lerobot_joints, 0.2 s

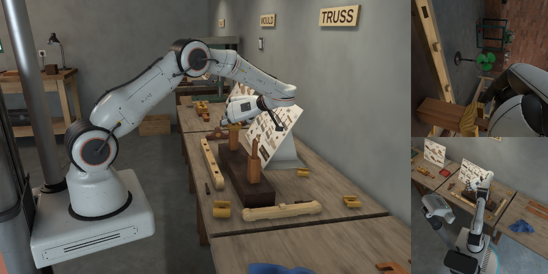R joints -7 50 68 -86 -115 27, 657 306 183, 21 79 -58, -97 26 0, 48, tips 21 19 176, 21 114 178, 9 62 105, -14 57 94, -31 56 84. Torso joints 505. Base. Camera 56 -758 592, 37 86 -36, 91 -41 -2
{"j1.pos": -6.8, "j2.pos": 50.0, "j3.pos": 67.8, "j4.pos": -85.9, "j5.pos": -114.6, "j6.pos": 26.8, "grip.pos": 35, "thumb_x.pos": 20.9, "thumb_y.pos": 18.7, "thumb_z.pos": 176.4, "index_x.pos": 21.0, "index_y.pos": 114.5, "index_z.pos": 178.0, "middle_x.pos": 8.7, "middle_y.pos": 61.6, "middle_z.pos": 105.2, "ring_x.pos": -13.8, "ring_y.pos": 56.9, "ring_z.pos": 93.6, "little_x.pos": -30.6, "little_y.pos": 56.1, "little_z.pos": 83.6, "t1.pos": 505.0, "forward.pos": 0.0, "left.pos": 0.0, "turn_left.pos": 0.0}

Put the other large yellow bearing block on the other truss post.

{"j1.pos": -6.1, "j2.pos": 48.1, "j3.pos": 68.3, "j4.pos": -85.7, "j5.pos": -116.5, "j6.pos": 29.0, "grip.pos": 35, "thumb_x.pos": 21.0, "thumb_y.pos": 19.4, "thumb_z.pos": 176.4, "index_x.pos": 21.0, "index_y.pos": 114.7, "index_z.pos": 178.0, "middle_x.pos": 8.8, "middle_y.pos": 61.4, "middle_z.pos": 105.1, "ring_x.pos": -13.9, "ring_y.pos": 56.7, "ring_z.pos": 93.7, "little_x.pos": -30.0, "little_y.pos": 55.2, "little_z.pos": 84.6, "t1.pos": 505.1, "forward.pos": 0.1, "left.pos": 0.0, "turn_left.pos": 0.0}
